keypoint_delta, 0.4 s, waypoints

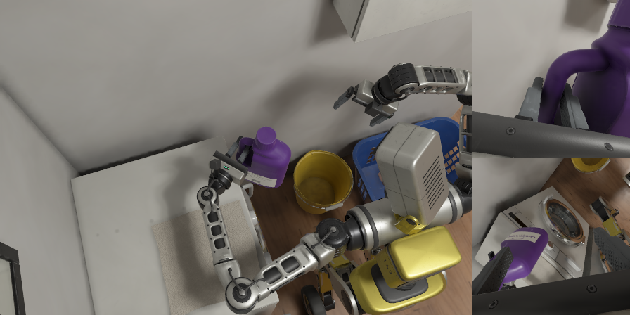R 318 1154 638, -34 94 6, 89 35 -28, 110. L 4 1276 605, 51 0 86, 86 2 -51, 24. Camera 1475, -2 92 40, 100 2 0

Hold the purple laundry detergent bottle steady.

R461517481560535542526487453 L603534560538496451588498437
